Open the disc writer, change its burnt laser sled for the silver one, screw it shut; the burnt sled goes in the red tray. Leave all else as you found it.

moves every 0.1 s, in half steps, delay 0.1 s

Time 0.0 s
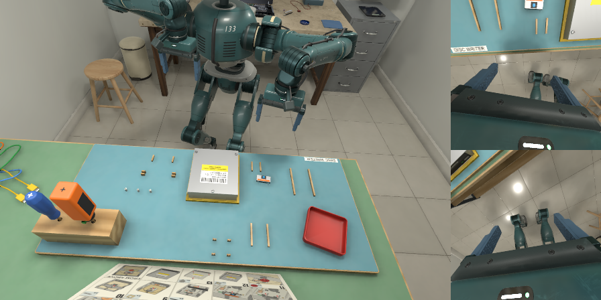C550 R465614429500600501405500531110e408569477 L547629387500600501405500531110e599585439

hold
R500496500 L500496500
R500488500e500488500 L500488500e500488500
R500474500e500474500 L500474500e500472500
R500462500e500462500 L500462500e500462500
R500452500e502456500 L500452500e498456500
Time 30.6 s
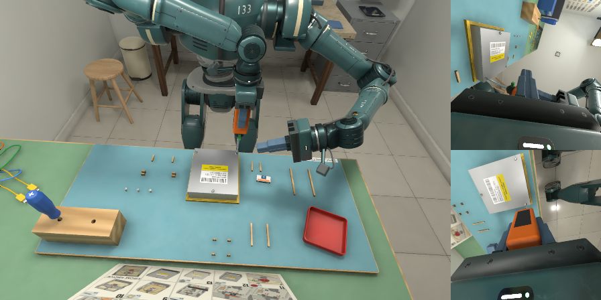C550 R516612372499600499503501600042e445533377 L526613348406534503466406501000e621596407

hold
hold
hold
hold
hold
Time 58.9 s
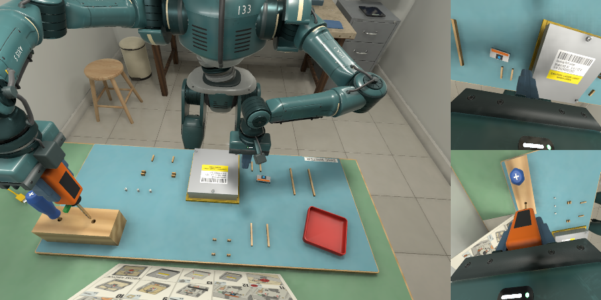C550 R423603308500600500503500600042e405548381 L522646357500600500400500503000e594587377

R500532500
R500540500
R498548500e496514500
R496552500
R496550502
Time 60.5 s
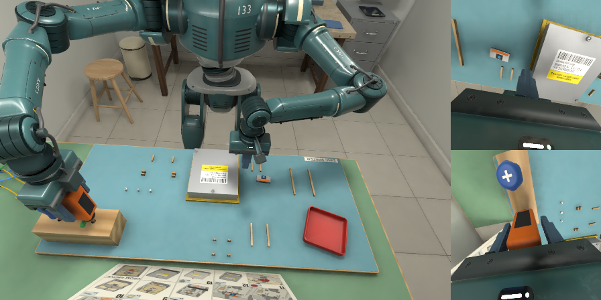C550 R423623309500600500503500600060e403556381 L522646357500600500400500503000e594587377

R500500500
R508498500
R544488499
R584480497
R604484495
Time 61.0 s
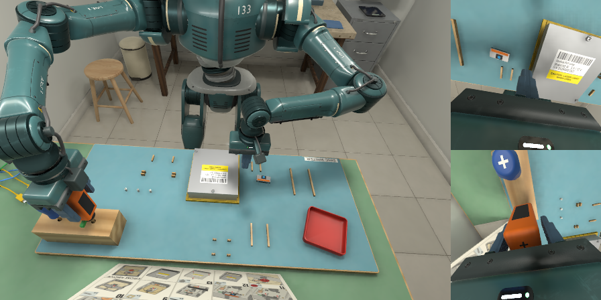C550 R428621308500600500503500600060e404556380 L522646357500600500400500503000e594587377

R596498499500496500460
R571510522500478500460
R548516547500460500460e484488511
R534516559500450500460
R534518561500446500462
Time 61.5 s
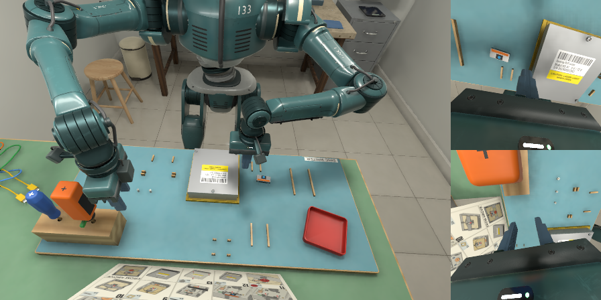C550 R448622314500600499484500599033e410553377 L522646357500600500400500503000e594587377

R536518559500444500500
R536518561502444500500
R534518561502446500500
R534520561500446500500
R534520561500446500500
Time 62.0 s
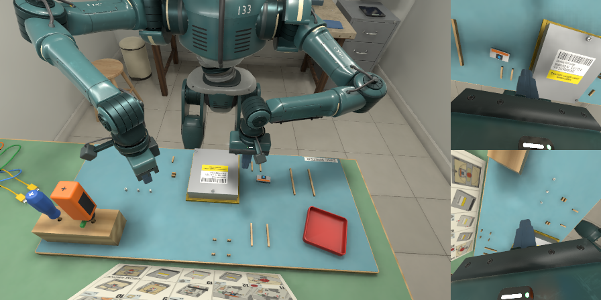C550 R457627330500600499438500578000e404553381 L522646357500600500400500503000e594587377

R536518559502448500500e498498502
R536518559502448500500e502496500
R536518561502446502500
R536518561500446500500
R536520559500446500500
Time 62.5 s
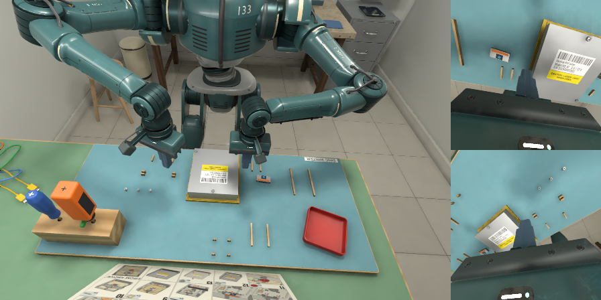C550 R466631346500600500408500540000e403553381 L522646357500600500400500503000e594587377

R532524555500450500500
R528532547502458500500
R517542531502472500500
R509548518500486500500
R504542506
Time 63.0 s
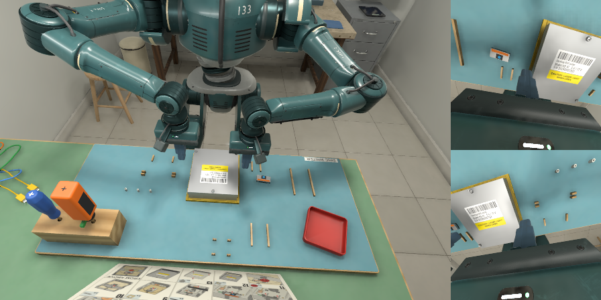C550 R473638358500600500400500505000e406556379 L522646357500600500400500503000e594587377

R502528502
R500514500
hold
hold
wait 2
R504518498 L498516500
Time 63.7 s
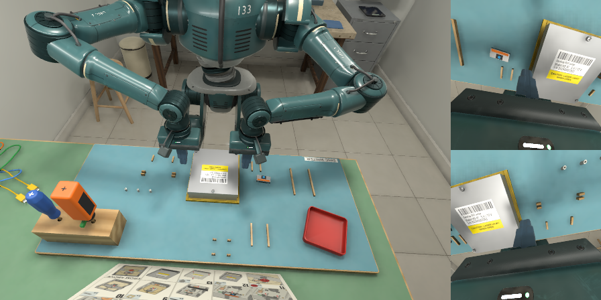C550 R473645359500600500400500503000e407560378 L522646357500600500400500503000e594587377

R510534498e518510489 L496530500
R512538498e522516487 L494534500
R510530498 L494528500
R512518500 L488516502
R516508501 L484506501
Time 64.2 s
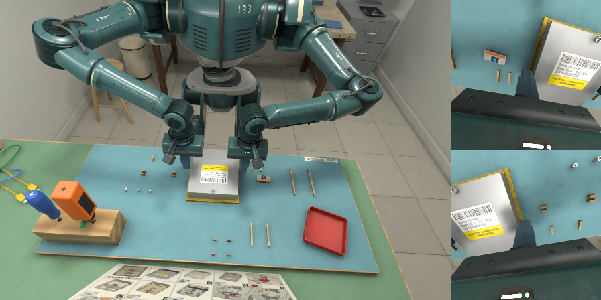C550 R475651358500600500400500504000e410563376 L521651357500600500400500503000e593590377

R518500499 L482500501
R516498499 L484498501
R516496499 L484496501
R516494499 L484494501
R516488499 L484488501
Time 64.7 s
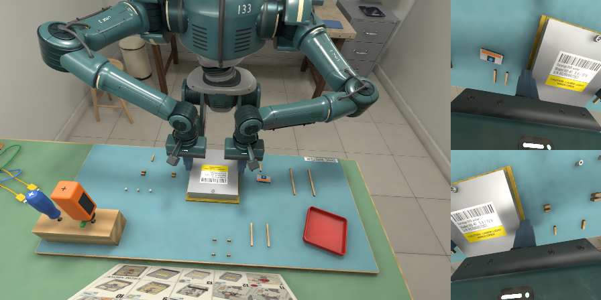C550 R477653358498600500400498504000e413564375 L520653357502600500400502502000e591590376

R516484501 L484484503
R516486501 L484486503
hold
hold
hold
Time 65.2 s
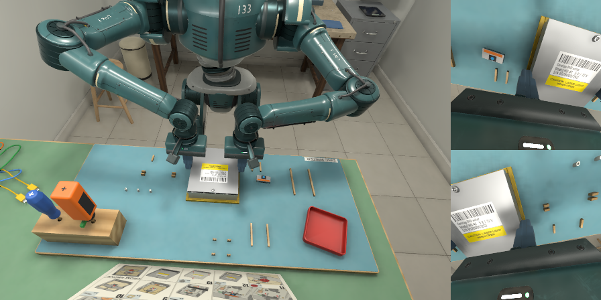C550 R477651358498600500400498504000e412563375 L520651357502600500400502502000e591589376

R516476499 L484476503
R512458502 L480458503
R496452506500498494500 L462452505
R472462511 L440464512
R444478516 L413478519
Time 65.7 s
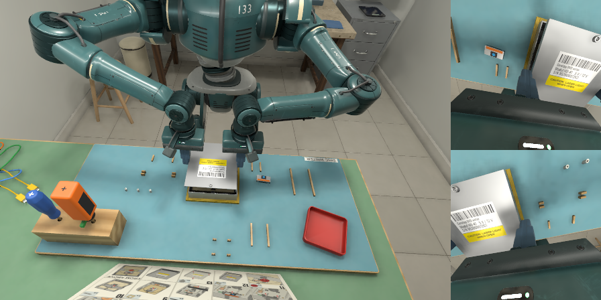C550 R474644359498600500400498504000e410559376 L517644358503600500400503502000e589587375

R423494520e424490550 L391492523
R417502523 L383500526
R413502523 L381500526
R413500523 L379500526
R415504525 L381502526
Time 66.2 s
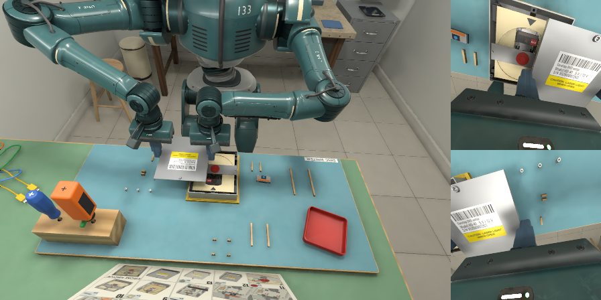C550 R450643364498600500400498504000e390558390 L493644363503600501400503502000e569588369

R421518521 L387516524500500508500
R429534518e452536566 L395532521
R456548511 L422546514
R484554507 L450552508
R506546502 L470546505
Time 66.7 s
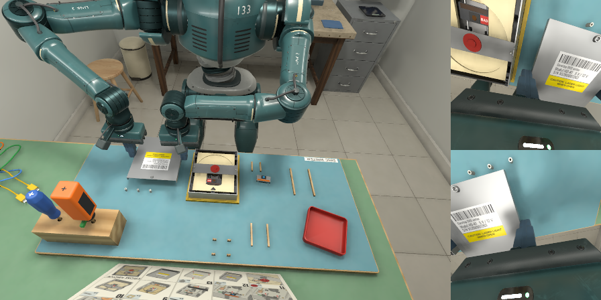C550 R430650368498600500400498504000e376564407 L473650366503600501400503502000e546592369

R514534502 L478532505
R516516501 L482514505
hold
R518498499
hold
hold
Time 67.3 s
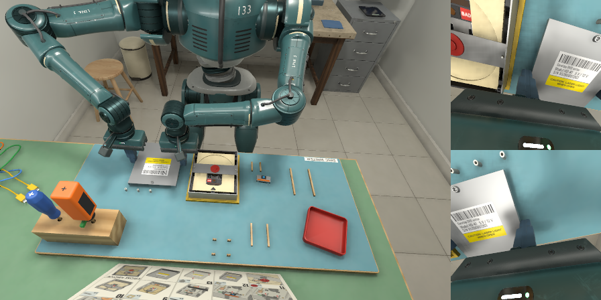C550 R429658368497600500400497504000e376567406 L472659367503600501400503502000e545595371

hold
R518500501 L482498503
R518504501 L482502503
R518506501 L482504503
R518504499 L482504505
R518504499 L482502505
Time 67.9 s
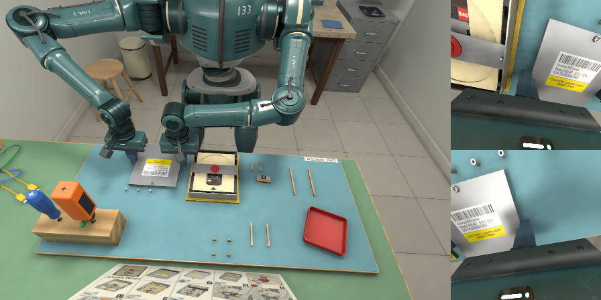C550 R429660368497600500400497504000e376568406 L472660367503600501400503502000e544596371

R518504499 L482502505
R500500500500500500500 L500500500500500500500
hold
hold
hold
hold
